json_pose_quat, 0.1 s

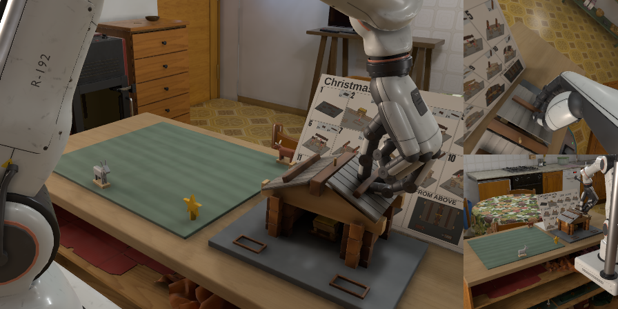R 596 -227 169, 5 43 -90, 4 -90 -43, 8, tips 21 51 176, 34 80 178, 9 80 178, -15 60 80, -31 60 72. Base. Camera -101 -455 502, 72 57 -39, 62 -78 1
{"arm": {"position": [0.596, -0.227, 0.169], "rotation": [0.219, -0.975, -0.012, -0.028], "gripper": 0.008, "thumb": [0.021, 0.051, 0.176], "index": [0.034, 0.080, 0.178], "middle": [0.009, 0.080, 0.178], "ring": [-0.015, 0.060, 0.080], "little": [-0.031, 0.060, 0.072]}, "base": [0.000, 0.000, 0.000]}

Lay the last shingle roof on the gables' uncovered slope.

{"arm": {"position": [0.596, -0.226, 0.168], "rotation": [0.216, -0.976, -0.014, -0.027], "gripper": 0.000, "thumb": [0.022, 0.060, 0.174], "index": [0.033, 0.075, 0.177], "middle": [0.008, 0.076, 0.176], "ring": [-0.015, 0.061, 0.080]}}
